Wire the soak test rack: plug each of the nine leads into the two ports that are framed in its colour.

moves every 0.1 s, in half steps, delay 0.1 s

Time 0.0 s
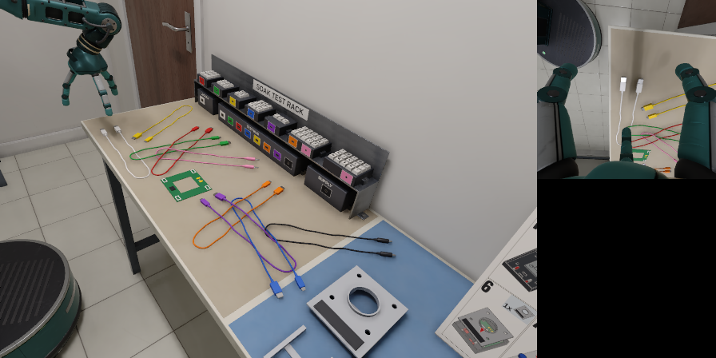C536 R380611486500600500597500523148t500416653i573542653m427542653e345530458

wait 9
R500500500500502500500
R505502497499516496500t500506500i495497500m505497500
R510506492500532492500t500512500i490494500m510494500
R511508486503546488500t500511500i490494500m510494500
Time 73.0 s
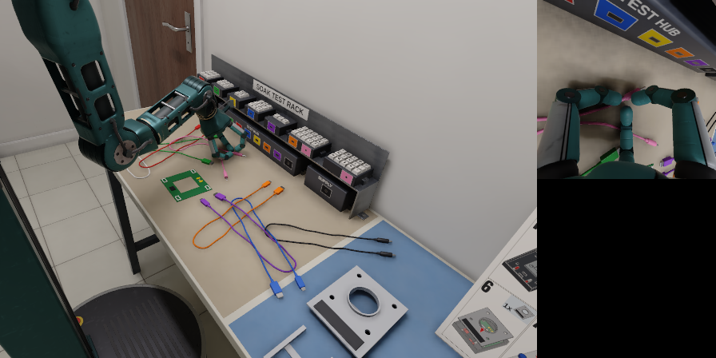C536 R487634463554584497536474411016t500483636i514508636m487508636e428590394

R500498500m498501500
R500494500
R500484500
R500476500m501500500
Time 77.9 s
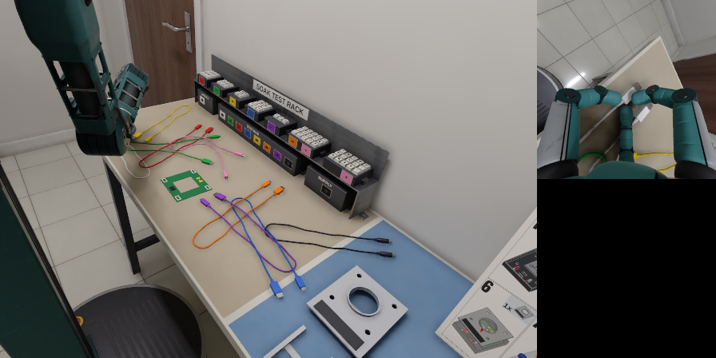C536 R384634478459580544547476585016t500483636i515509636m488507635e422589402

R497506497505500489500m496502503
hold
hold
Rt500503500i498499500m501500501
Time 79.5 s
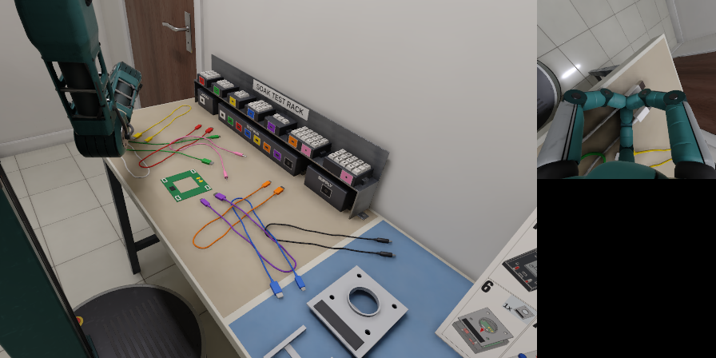C536 R384634478464581547545471584001t500491635i506503634m492505635e421589401

R500476500t500505498i496498498m507496496
R500480500t500505497
R500484500i495497497
Rt500506497
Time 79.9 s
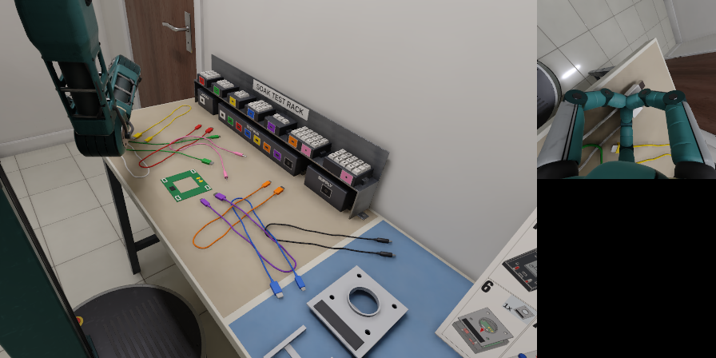C536 R384629478464581547545471584000t500491636i506503635m492505636e421589401

hold
hold
Rt500506496i495497496m508495494
R503496500500504500500
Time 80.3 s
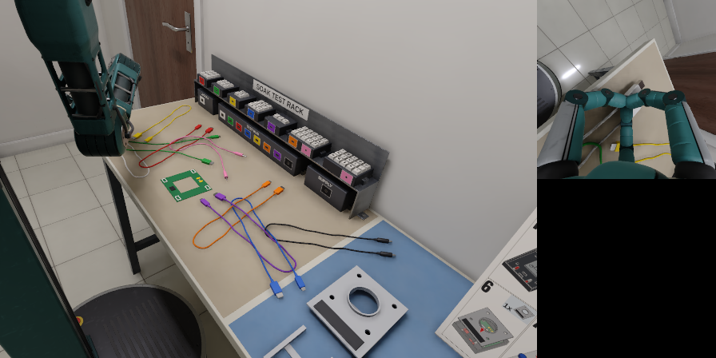C536 R384629478464581547545471584000t500491637i506503635m492505637e421589402

R517480497500516500500
R535460492499530499500
R554442490497546500500
R565432490497556500500i494497496
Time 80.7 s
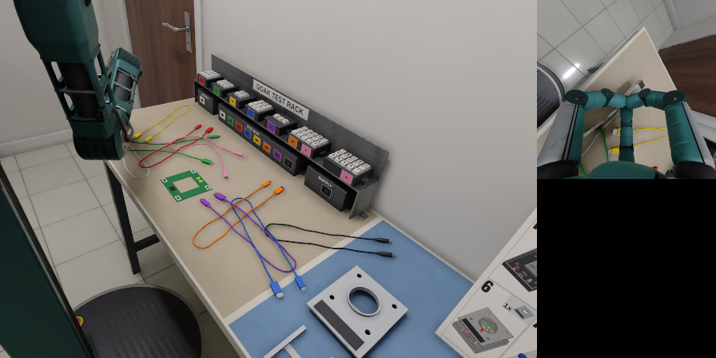C536 R390623477473581552558471576000t500491637i506503635m492505637e422589399

R575432497497560500500t500507495i493496495m510494493
R581438508497562500500t500508495i492496494m511494492
R584448519497564500500t500508494i492495493m511494491
R584454531496564502500t500509494
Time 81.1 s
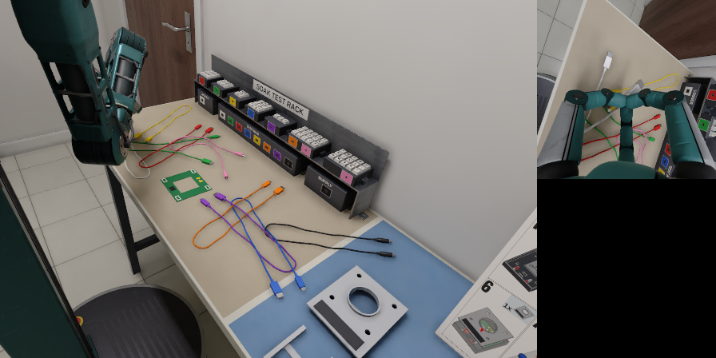C536 R407608478497582557586473544000t500491637i506503635m492505637e423590396

R582464545496560502500
R576478556496556499500t500506496i494497496m508495494
R562500574496546499500
R548518588497536500500t500507495i493496495m509495493
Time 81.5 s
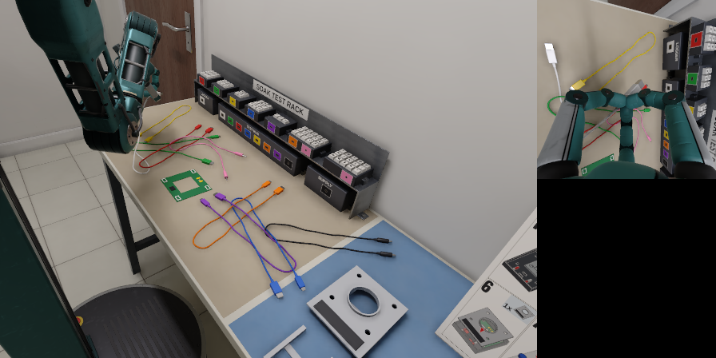C536 R425602488520584550597474504000t500491637i506503635m492505637e425588405

R537528594500530500500t500508495i492496494m510494492
R532534594501528499500t500509494i491495493m511493491
R527542593503526494500
R523552589507526490500
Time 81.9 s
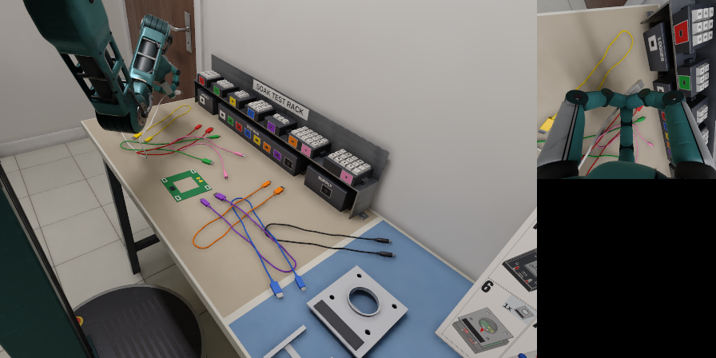C536 R434609508532585543595474481000t500491637i506503636m492505637e426584419

R516562582512524487500
R510568576514522486500
R506566566514518486500
R505556555512514487500
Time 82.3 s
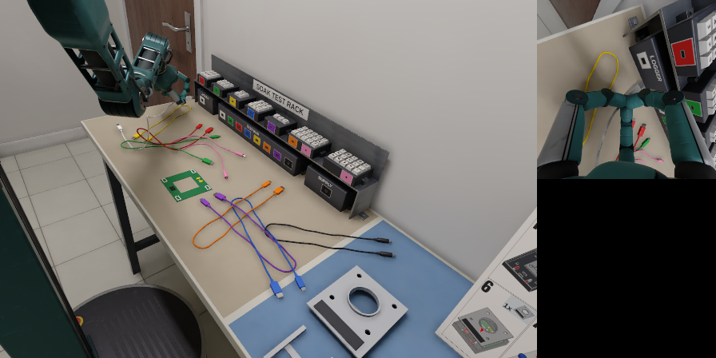C536 R438622526547578541587467462000t500491637i506503636m492505637e425579429

R512538539508508491500
R516520527504502496500
R512508514
Rt500507495i494497495m509495493
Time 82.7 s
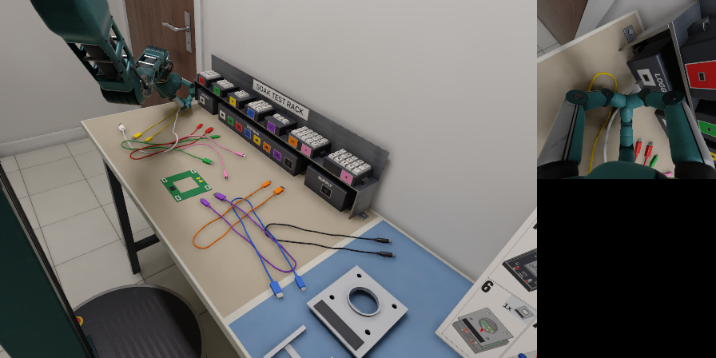C536 R441628534554573542582464455000t500491637i506503636m492505637e424574436

hold
hold
hold
hold
R503500503501504496500
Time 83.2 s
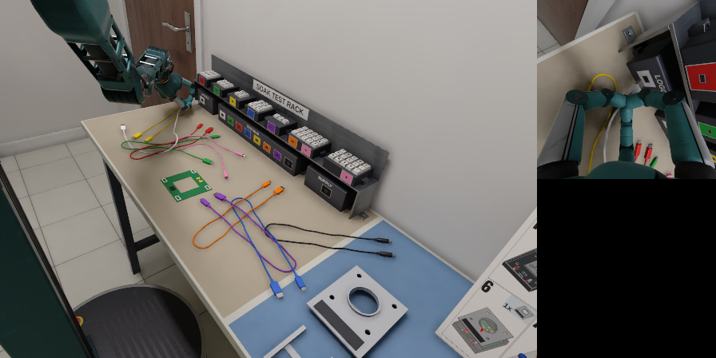C536 R441628534554573542582465456000t500491637i506503636m492505637e424574436

R506498506503506491500
R506498506501504493500
R507498504
R509500505
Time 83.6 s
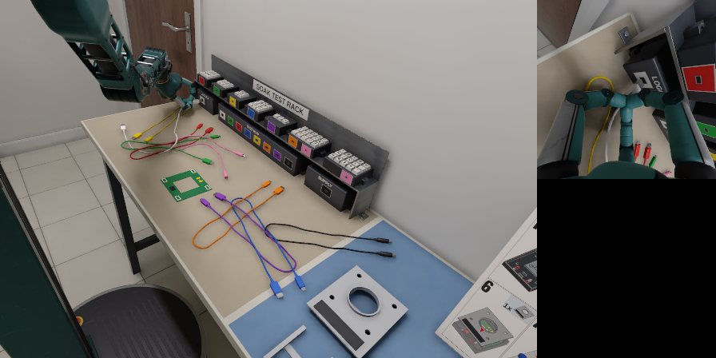C536 R442628535558570541580462453000t500491637i506503636m492505637e423573437

R509500505
hold
hold
hold
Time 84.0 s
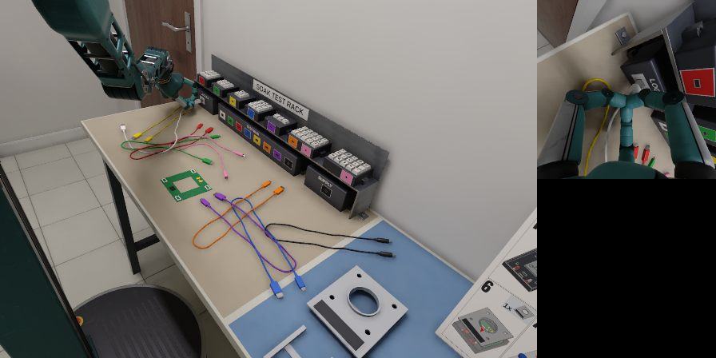C536 R443628536558570541580462453000t500491637i506503636m492505637e424573438

hold
hold
R507498504
R513498510
R516498512
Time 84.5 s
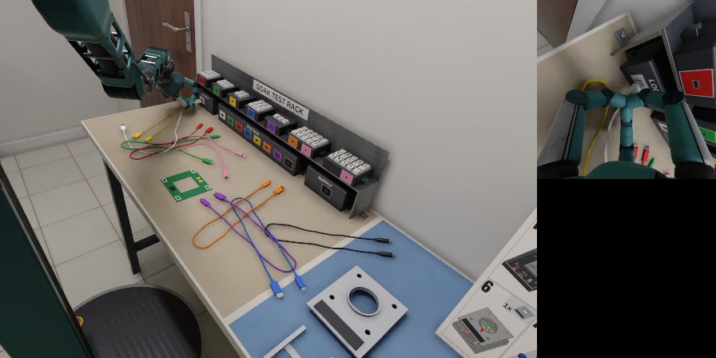C536 R444628536558570541580462453000t500491637i506503636m492505637e424572438

R517498514t500508495i493496494m510494492
R522496515t500509494i492495493m511494491
R524496518i491495493m512493491
R526498519
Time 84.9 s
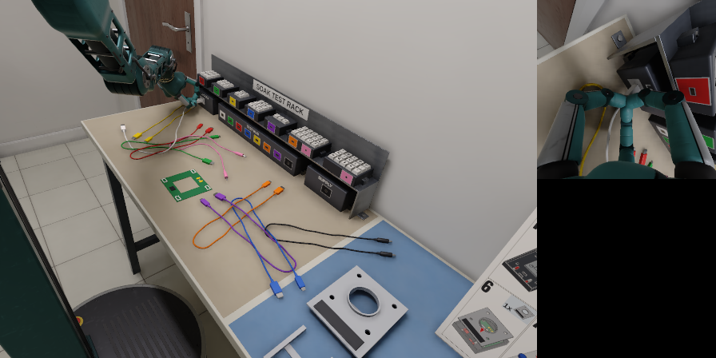C536 R445628537558571541580462454000t500491637i506503635m492505637e425571441

R529494522
R530494521
R526496519
R517498511
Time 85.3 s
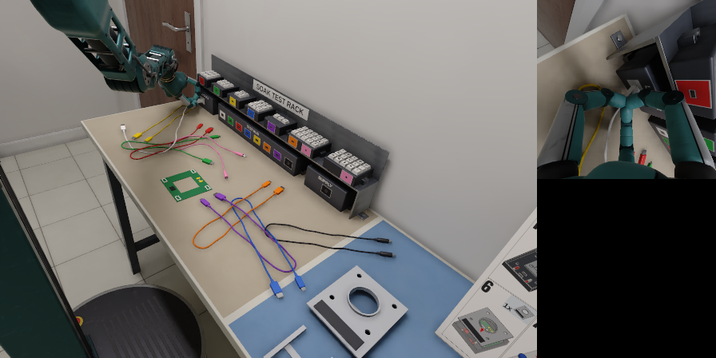C536 R446628538557571540580462454000t500491636i506503635m491505637e425569442

R507500504
R501500499
R497500494
R496502493
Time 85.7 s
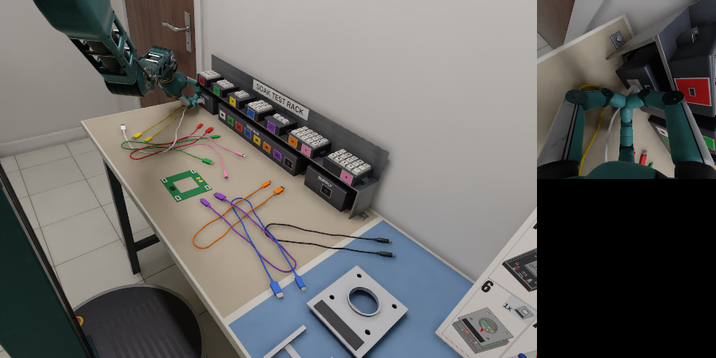C536 R446628538558570541580462453000t500491637i506503635m492505637e425571440

hold
R496502496i492496493m511494491
Ri491495492m512493490
hold
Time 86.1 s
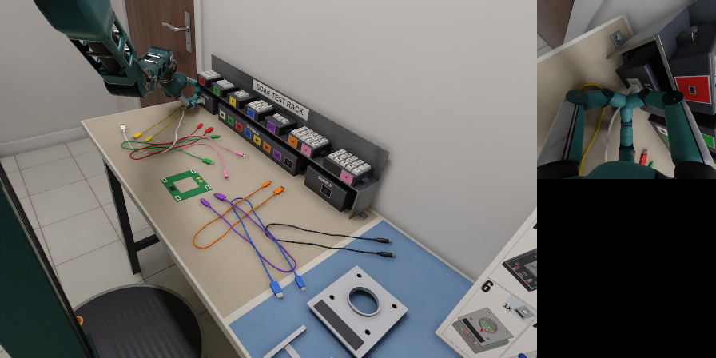C536 R446628537558570541579462453000t500491637i506503636m492505638e425571440

R494502497t500505495i495497495m508496493
R491502495t500498498i503502499m500500497
R489500492t500493500i508505501m494503499
R488500489t500492500i508505501m493504499
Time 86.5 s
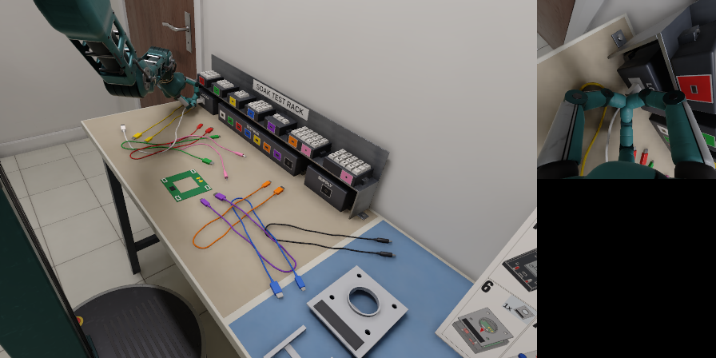C536 R445628537558570541580462453002t500490636i507504635m492505636e424571440

R487496488m493504501
R481490485m497502501
R468478475
R461470468
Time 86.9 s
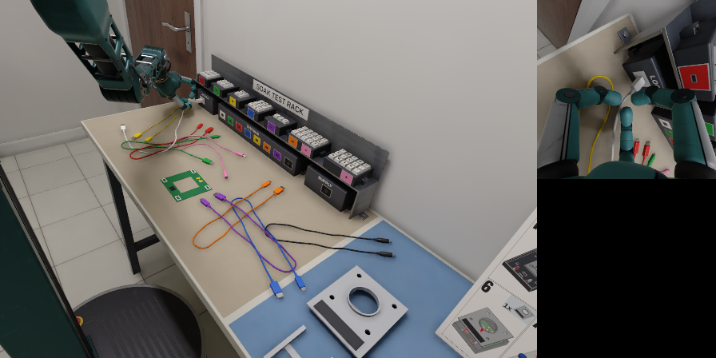C536 R441627534558570541580462453017t500483636i514508636m485509637e423574437

R471476478
hold
R500500500
hold
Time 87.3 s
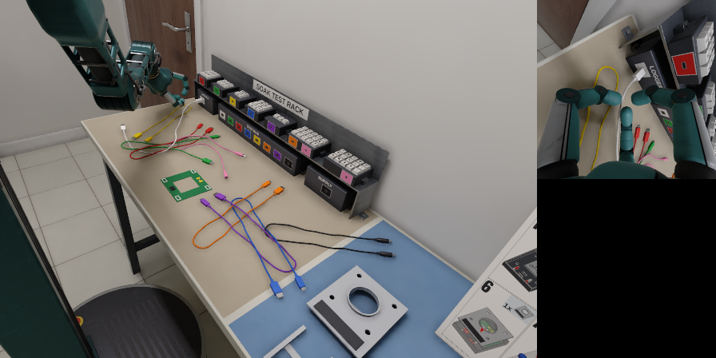C536 R436623530558570541580462453017t500483636i514508636m485509637e421577432

hold
hold
R512494473496488504500
R526490447490474507500
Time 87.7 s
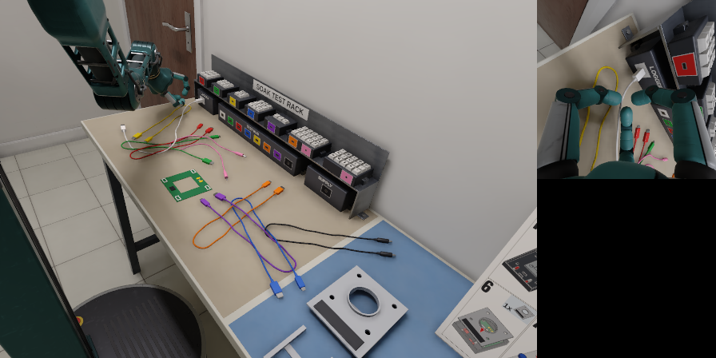C536 R436623530557571541580462454017t500483636i514508636m485509637e421577432

R539492421486462512500
R548496407483454514500
R550500399483450514500
R547502401483452514500
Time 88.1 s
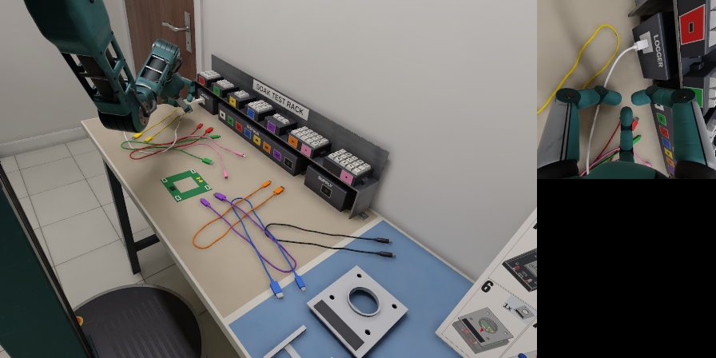C536 R444621512537580548593466484017t500483636i514508636m485509637e428583420

R539514416485458513500
R531526436487466510500
R523530456489478506500
R514530471492488503500
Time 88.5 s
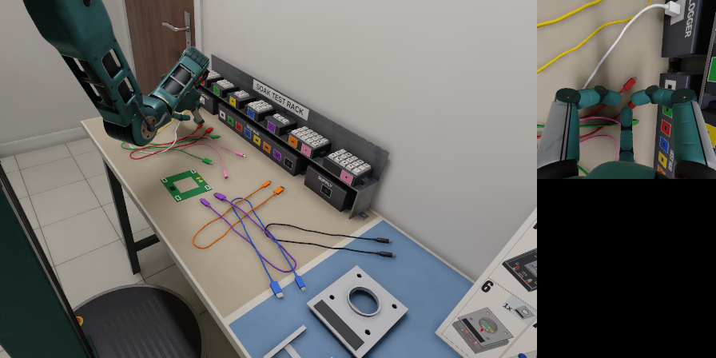C536 R451625495516586548596474514017t500483636i514508636m485509637e434586412

R505518486496494502500
R501506496
hold
hold
R500504508503500503500
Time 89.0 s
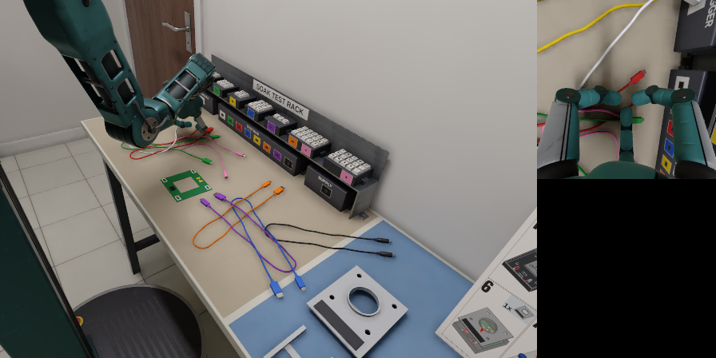C536 R453628493513588546595476519017t500483636i514508636m485509637e435586411

R500508517504502507500
R501510525507502510500
R499512533509502511500
R499512533509502511500
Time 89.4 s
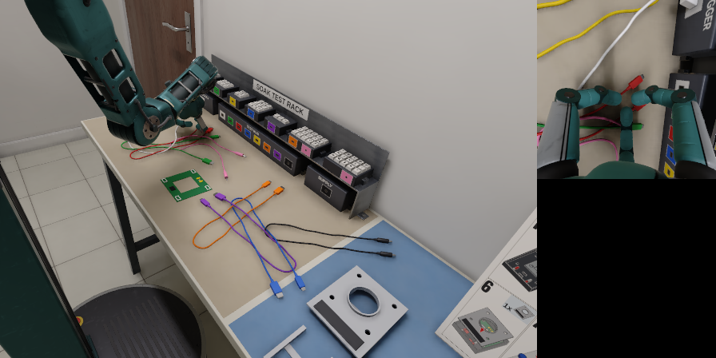C536 R452630496510587549596479518017t500483636i514508636m485509637e436585412

R498512526507502510500
R499514516
R500516506
R503510500
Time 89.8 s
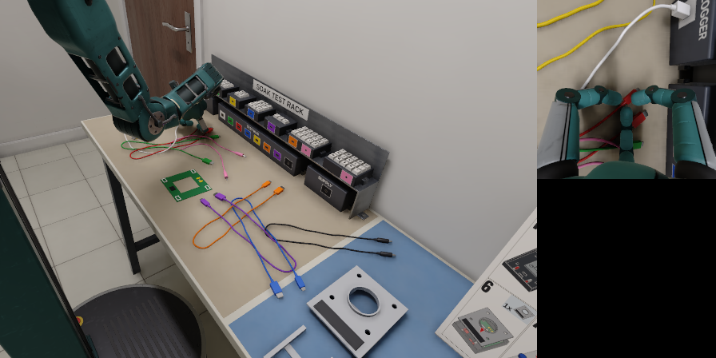C536 R452633502505585553598485516017t500483636i514508636m485509637e437584415

R507504498
R511504500497498494500
R513506501494498489500
R506508500493500487500
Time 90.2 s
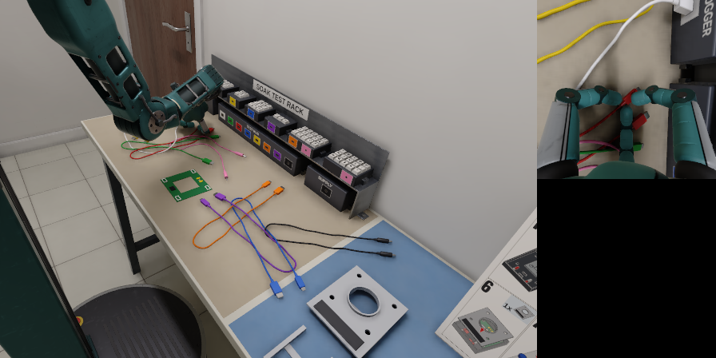C536 R453634502506585552597483516016t500483636i514508636m487508636e438584416

R499508501491500486500
R497506500494500489500
hold
hold
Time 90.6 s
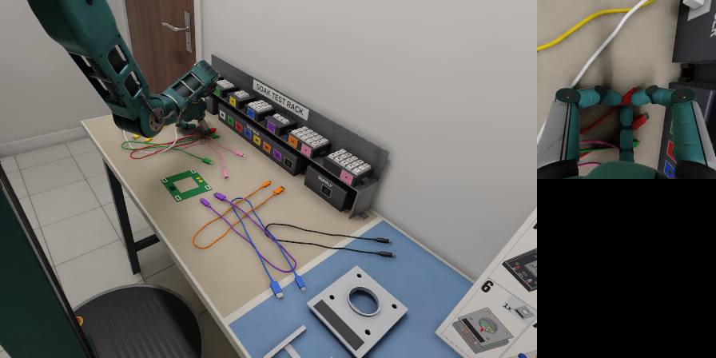C536 R454635502514587548595475517016t500483636i514508636m487508636e437583417

R500504500t500503500i498499500m501499501
Rt500505501i496498501m503498501
R499506499
Rt500504500i496497500m504498500
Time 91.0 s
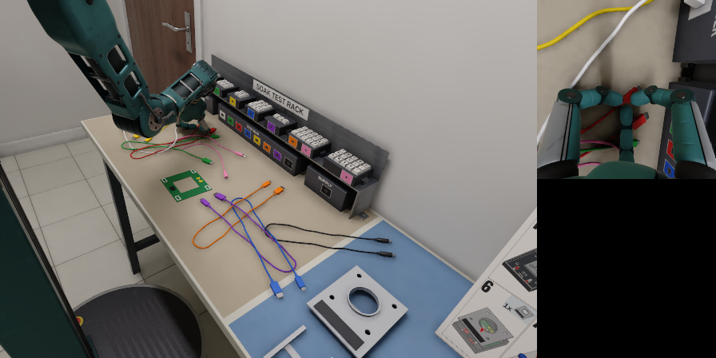C536 R454635502515587547595474517012t500486636i513507636m488507636e437583417

Rt500505500i495497500m504497500
Rt500505500i495497500m504497500
Rt500502500i495497500m502499500
Rt500503497i497498497m504498496
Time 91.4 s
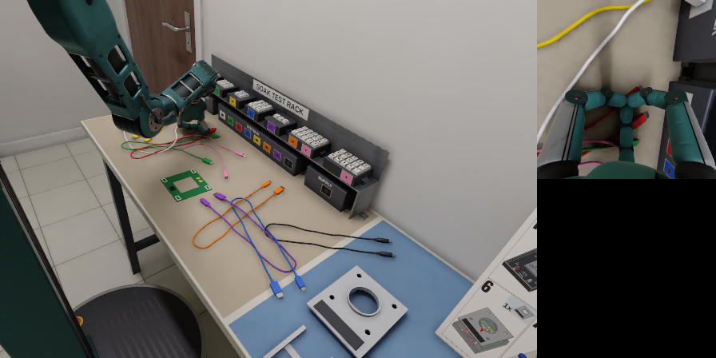C536 R454635502515587547595474517004t500490638i508505637m490506637e436583417

R499506501t500506495i494496494m508495493
R499504501t500508492i491495491m511493490
R499496501t500508494i491495493
R499488501m511494492
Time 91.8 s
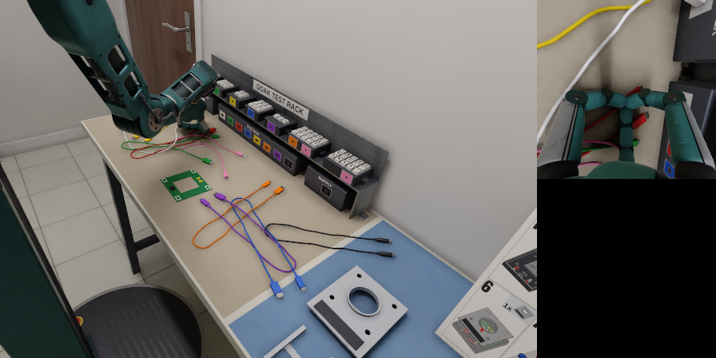C536 R454635502515587547595474517001t500491637i506503635m491505636e436583417

R499480501t500507495i493496495m509495493
R500476500t500506496i494497496m508495495
R500478500
R500484500
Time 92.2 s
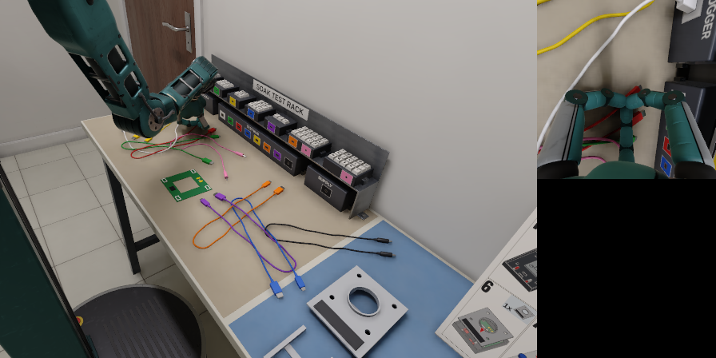C536 R454631502514587548595475517001t500491636i506503635m491505636e436583417

R501490501
hold
R500500500
hold
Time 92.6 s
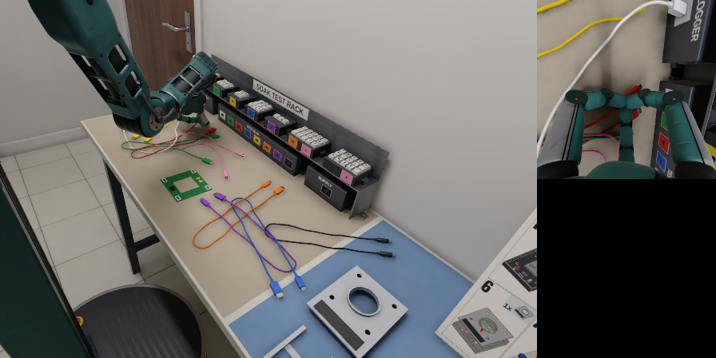C536 R454629502514587548595475517001t500491637i506503635m491505637e437583417

hold
R489482517501510499500
R478460537501522496500
R467446560504534493500
R459444574505542491500
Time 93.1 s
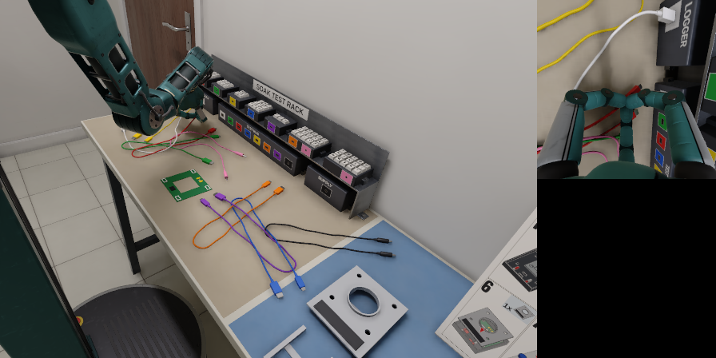C536 R452625506519586547596473510000t500491637i506503635m491505637e435582419

R455442584507548490500
R455446584507548490500
R463460579505542491500i494496495m508495493
R477472570505536491500t500507495i493496494m509495492
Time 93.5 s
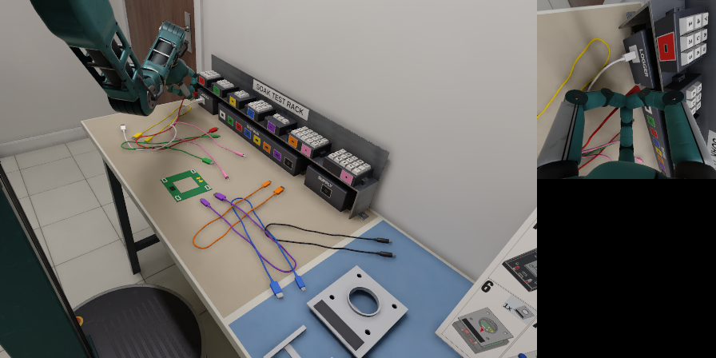C536 R444613523540582540591467476000t500491637i506503635m491505637e429577432

R498486551504522496500t500508494i492495493m510494491
R512496534501510499500t500509494i491495493m511494491
R514502517t500507495i493496495m509495493
R507500504t500506496i494497496m508495494
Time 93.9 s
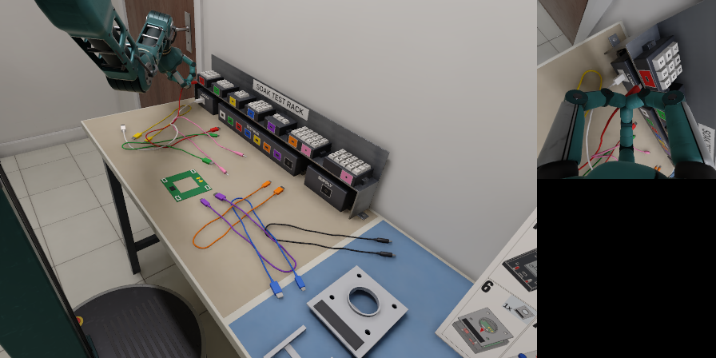C536 R442609534551580533584464459000t500491637i506503635m491505637e425569443

hold
hold
R501500501503502500500
R504500504504504498500
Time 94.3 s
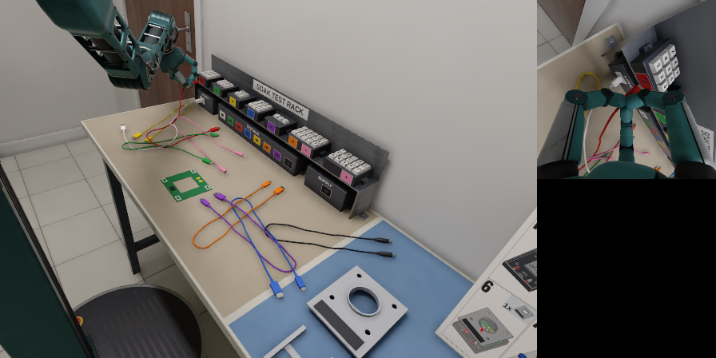C536 R443609535551580533584464459000t500491637i506503635m491505637e426568444

R507502507503504497500
R506502506
R506498506
R504498504
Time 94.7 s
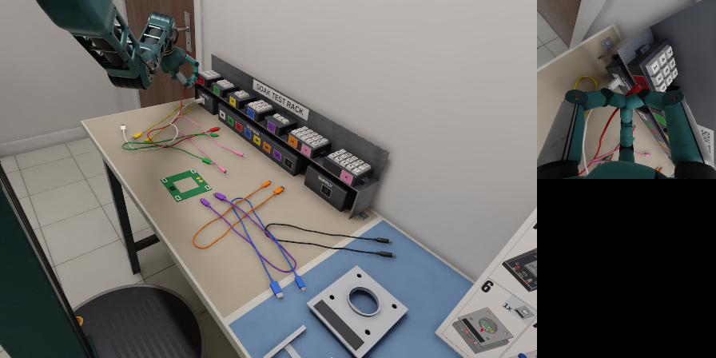C536 R444610536552578534582464456000t500491637i506503635m491505637e426568444

Rt500507495i494496495
Rt500508495i493496494m509495492
Rt500508494i492495493m510494491
Rt500509494i491495493m511494491
